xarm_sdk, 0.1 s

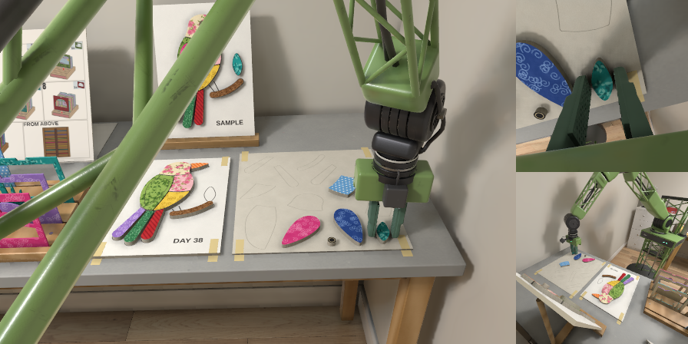R 932 -212 1, 0 0 -100, 25 -97 0, 28. Camera 358 -220 503, 77 31 -56, 35 -94 -4
arm.set_servo_cartesian([931.7, -211.9, 1.4, -179.7, 0.1, 14.4])
arm.set_gripper_position(229)

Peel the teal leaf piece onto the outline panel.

arm.set_servo_cartesian([931.7, -211.8, 0.8, -179.7, 0.1, 14.3])
arm.set_gripper_position(123)
